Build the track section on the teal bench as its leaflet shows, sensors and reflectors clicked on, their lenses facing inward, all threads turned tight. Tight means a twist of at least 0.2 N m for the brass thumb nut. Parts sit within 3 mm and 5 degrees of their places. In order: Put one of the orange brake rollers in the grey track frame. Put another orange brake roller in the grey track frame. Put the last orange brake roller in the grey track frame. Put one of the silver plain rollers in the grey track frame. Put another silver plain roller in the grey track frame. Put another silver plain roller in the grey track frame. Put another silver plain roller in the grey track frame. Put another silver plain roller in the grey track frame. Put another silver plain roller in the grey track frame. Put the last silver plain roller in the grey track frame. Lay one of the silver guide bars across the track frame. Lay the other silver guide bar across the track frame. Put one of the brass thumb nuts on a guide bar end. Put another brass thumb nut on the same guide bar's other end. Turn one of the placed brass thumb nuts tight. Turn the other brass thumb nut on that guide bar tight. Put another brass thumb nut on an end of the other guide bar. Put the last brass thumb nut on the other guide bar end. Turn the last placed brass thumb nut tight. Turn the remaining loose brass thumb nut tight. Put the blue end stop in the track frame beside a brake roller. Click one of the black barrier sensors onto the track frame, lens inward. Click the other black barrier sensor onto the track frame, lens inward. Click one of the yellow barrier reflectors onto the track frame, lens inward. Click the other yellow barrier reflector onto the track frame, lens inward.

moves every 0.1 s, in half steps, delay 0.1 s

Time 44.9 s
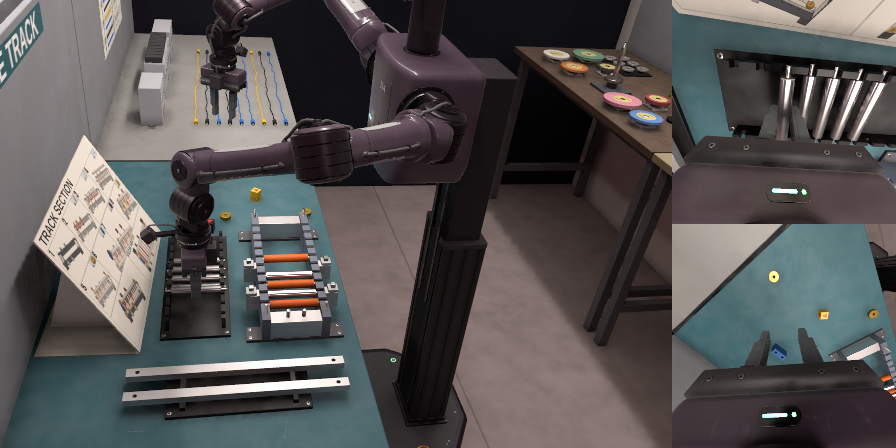C532 R437674652500600500594500465040e497587695 L443715516500600501483500599017e504614486

L575456537500500500500e532476475
L584474543e528484478
L587484544e523494481
L590488544e522500482
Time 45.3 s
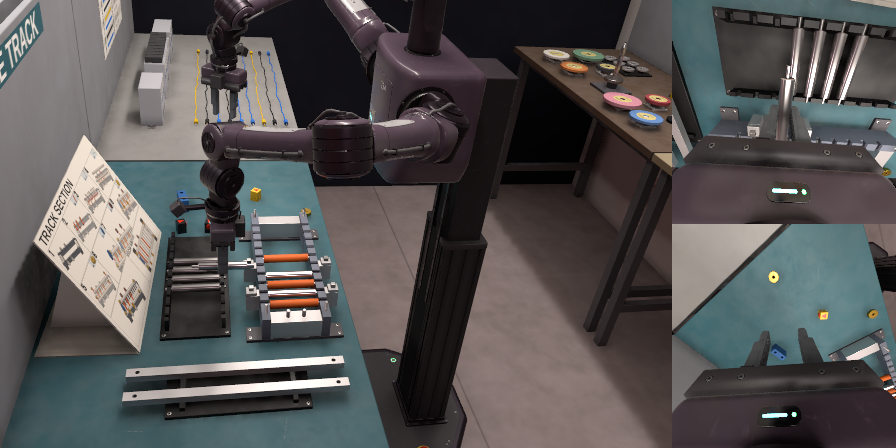C532 R438674652500600500594500465040e497587695 L460704525500600500483500599017e513608478

L588488545e516498488
L588488545e511492495
L587492544e503480505
L573510537e494486509
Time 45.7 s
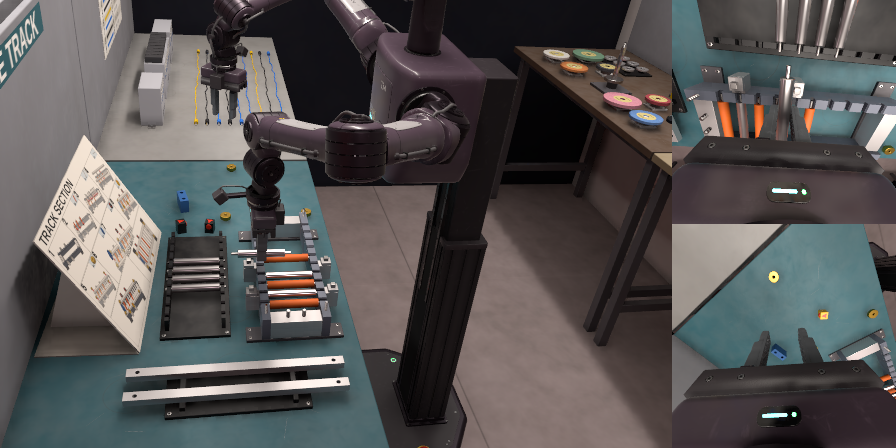C532 R438674652500600500594500465040e497587695 L477702534500600500483500599017e516608476

L552528525
L529534514
L511528505
L503516500
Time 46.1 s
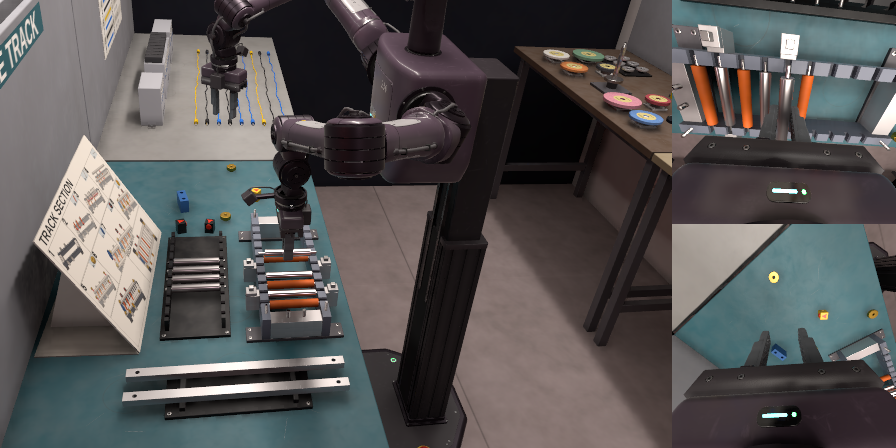C532 R438674652500600500594500465040e497587695 L489707540500600500483500599017e514608478

L502504499
hold
hold
hold
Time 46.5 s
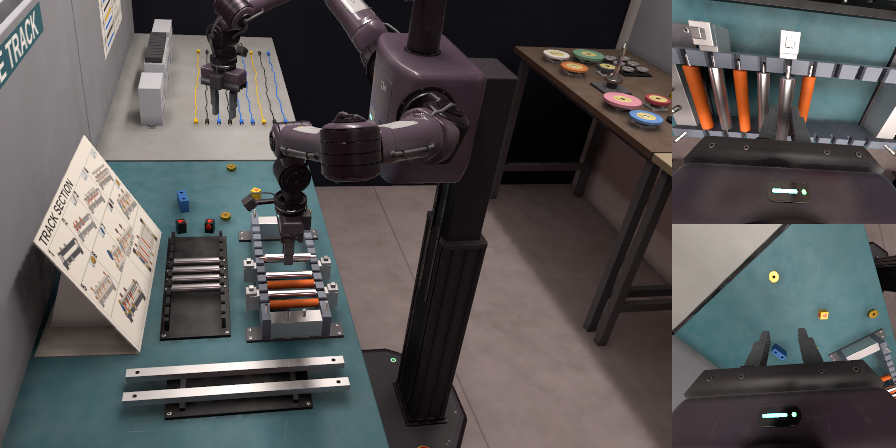C532 R438674652500600500594500465040e497587695 L489709540500600500483500599017e514609478

hold
L502520499
L504538499498500501510
L504532499498500501505
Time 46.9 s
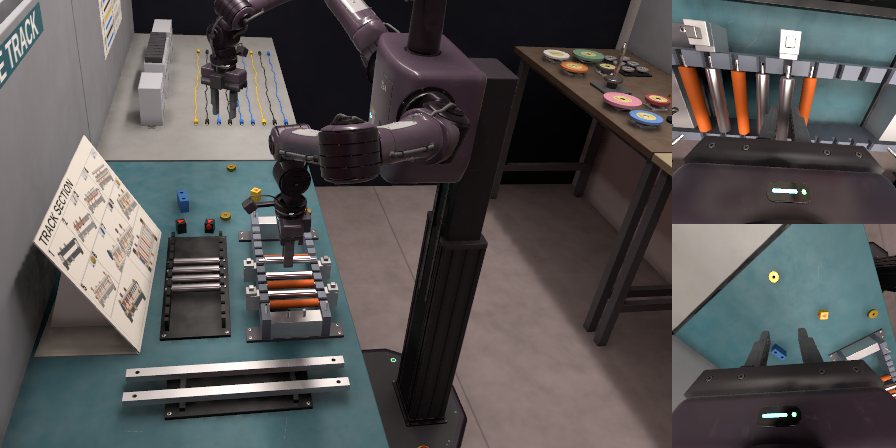C532 R438674652500600500594500465040e497587695 L489712540500600500483500599017e514610478

L502516499
hold
hold
hold
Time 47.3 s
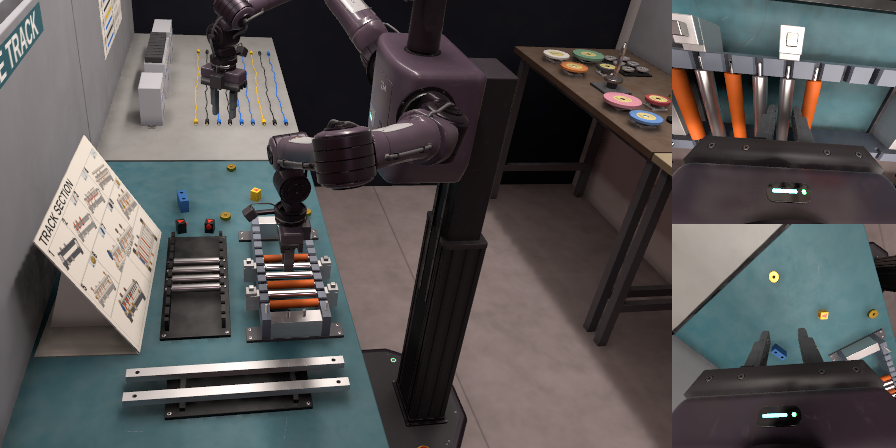C532 R438674652500600500594500465040e497587695 L489715540500600500483500599022e512612479

hold
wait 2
L502482499
L498464497
L476446490
